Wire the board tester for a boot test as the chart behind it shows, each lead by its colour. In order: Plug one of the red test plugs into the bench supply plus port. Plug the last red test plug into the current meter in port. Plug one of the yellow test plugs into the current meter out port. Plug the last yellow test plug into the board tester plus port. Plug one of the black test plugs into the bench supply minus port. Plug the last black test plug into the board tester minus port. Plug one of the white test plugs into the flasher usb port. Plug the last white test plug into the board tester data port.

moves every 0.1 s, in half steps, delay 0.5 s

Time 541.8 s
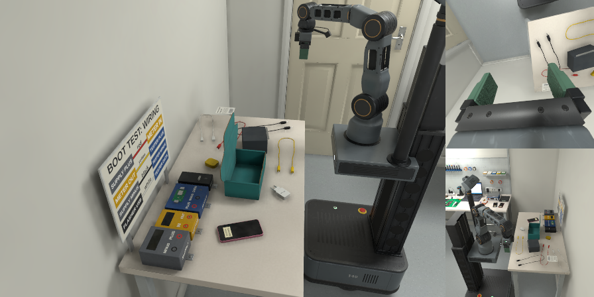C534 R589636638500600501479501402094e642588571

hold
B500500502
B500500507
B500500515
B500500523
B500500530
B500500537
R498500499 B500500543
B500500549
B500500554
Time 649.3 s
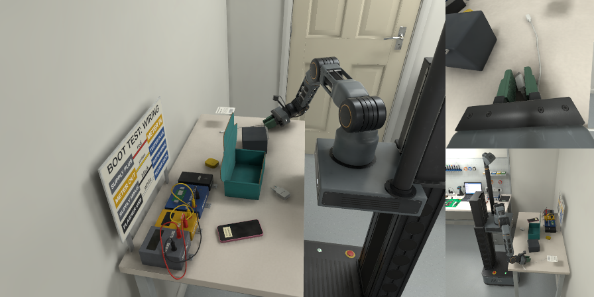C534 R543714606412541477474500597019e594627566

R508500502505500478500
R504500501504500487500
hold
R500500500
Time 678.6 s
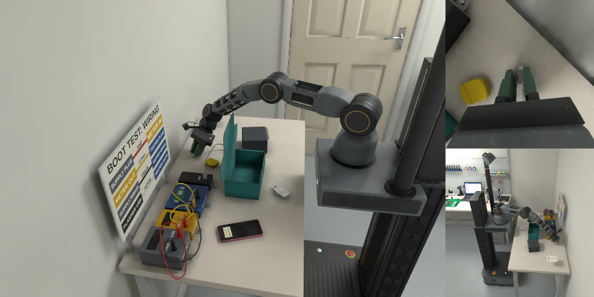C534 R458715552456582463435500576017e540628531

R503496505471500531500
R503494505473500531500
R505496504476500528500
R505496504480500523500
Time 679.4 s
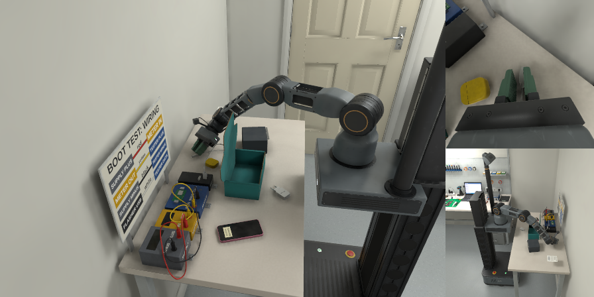C534 R459713553435552445435500576017e544636538

hold
hold
R496504499501500498500
R494506498501500496500
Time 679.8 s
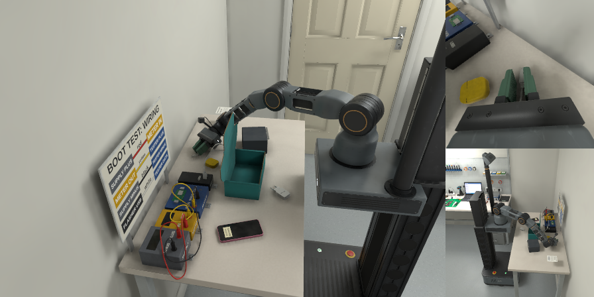C534 R460713553431541441435499576017e546641539

R493508496501500496500
R492506498503500497500
hold
hold
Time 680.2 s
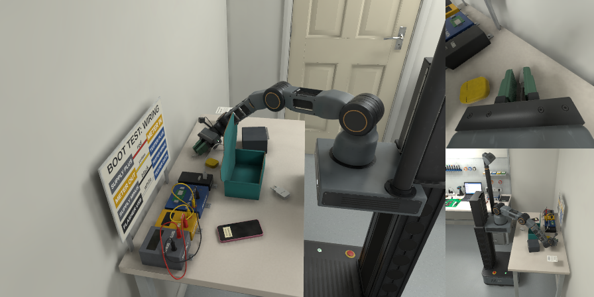C534 R459713553431541441435499576017e546642539

hold
R500500500500500500483
hold
hold
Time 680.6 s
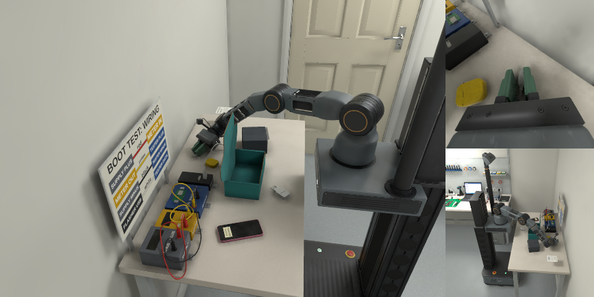C534 R458715553432543441435500576017e545643538

hold
hold
hold
hold
hold
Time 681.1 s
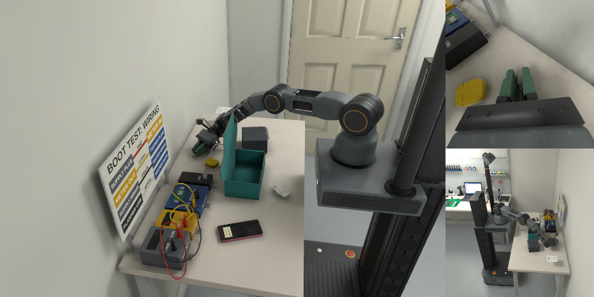C534 R458715553432543441435500576012e545643538

R501474498499500497500
R502448494500498500500
R503426490510482516500
R504422487520466529500
R505422485524458537500
R508428482525458541500
R506434481525458541500
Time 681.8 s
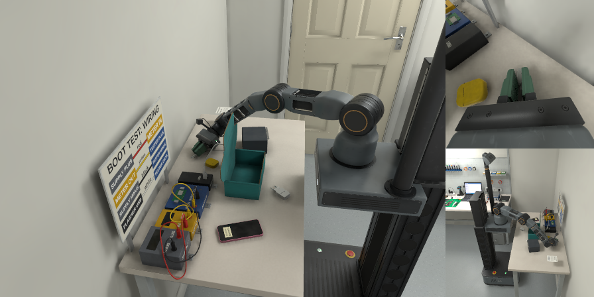C534 R458711553432543441435501576011e545637538

R506440481525458541500
R507444479525460541500
R507444477524460543500
R508446475524458543500
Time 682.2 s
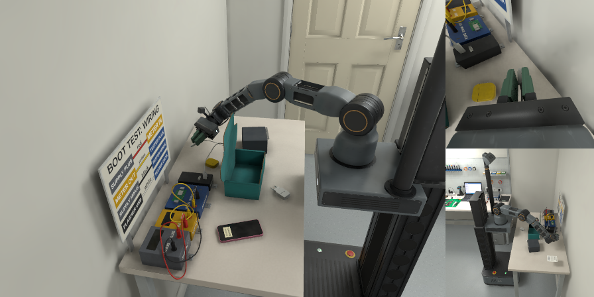C534 R459695550439539431421475556011e545629538

R508450473523460541500
R507452471523460541500
R508456469522460543500
R506458466522458543500
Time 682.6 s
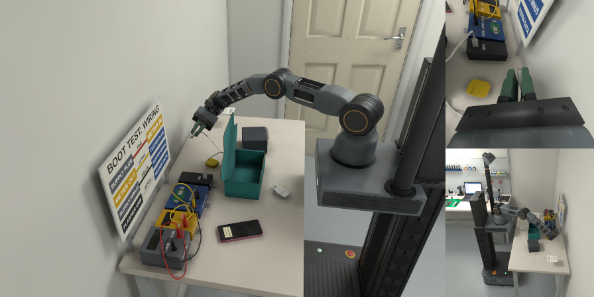C534 R460681545450536421422441522011e544625537

R507460464522458543500
R507462458520458542500
R506468454520458542500
R505476449520458542500
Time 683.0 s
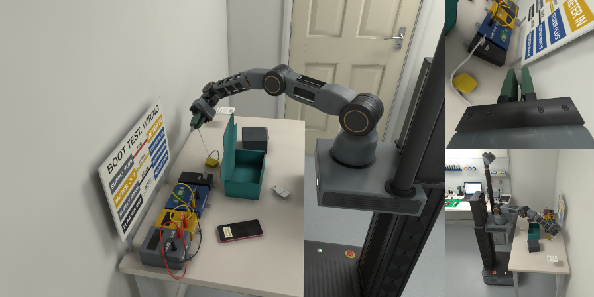C534 R462671539465537414443419488011e543621534

R506484447521458540500
R507492444521456540500
R505502443519456540500
R503512442519454540500
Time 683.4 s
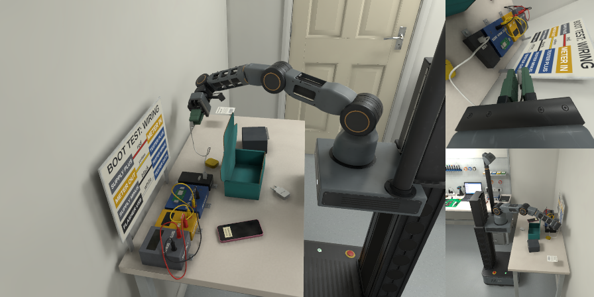C534 R463662531480543412480410461011e541616529

R503522444519454540500
R504528447519456540500
R503534451519454540500
R504540455522454538500
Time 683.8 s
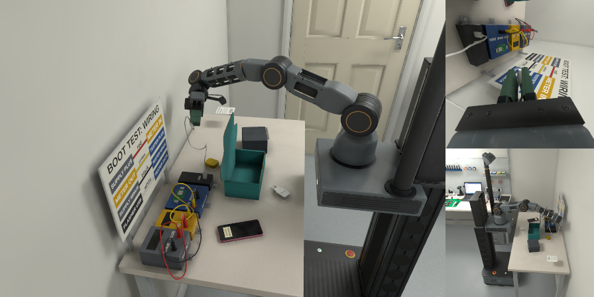C534 R465659519494553415522418447011e540609522

R502548459520454538500
R503550463520452538500
R502554467520452536500
R501558471519450533500
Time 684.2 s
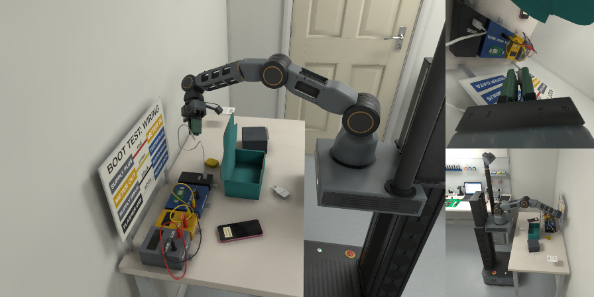C534 R465664507505564424562438452011e538605514

R500562473519450533500
R499564477520448531500
R500564479518448529500
R502564482514454523500
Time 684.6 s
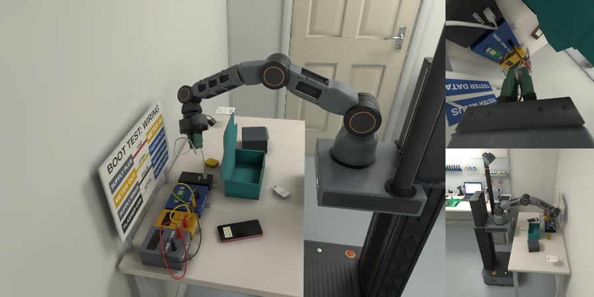C534 R466675498510577437590466472011e536604507

R502556486511464518500
R501546490507476511500
R500536492503486503500
R499520496
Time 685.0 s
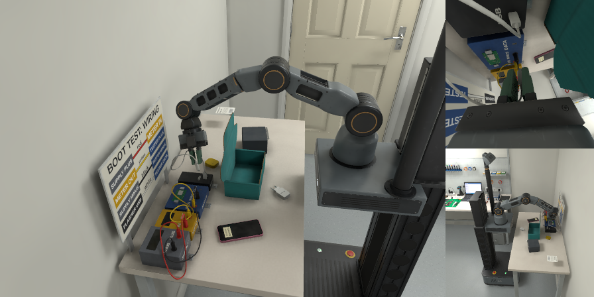C534 R466688492512588454599490508011e534606501

hold
hold
hold
hold
